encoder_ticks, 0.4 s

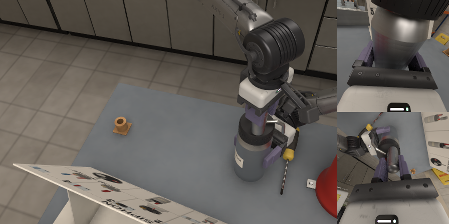R joints 110 12 -109 66 113 -86 167, 627 -55 269, 0 -1 -100, 89 -45 0, 28. L joints 85 11 -126 94 -28 -65 -50, 605 -58 91, 88 -47 -1, -47 -88 0, 78. Torso joints 282. Camera 1090 -32 843, -56 -27 -78, -33 94 -9
3296,2184,810,2793,3338,1073,3943,28,3013,2175,620,3116,1734,1308,1477,78,282

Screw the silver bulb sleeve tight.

3296,2184,811,2795,3337,1073,3948,43,3014,2175,620,3117,1736,1308,1476,66,282
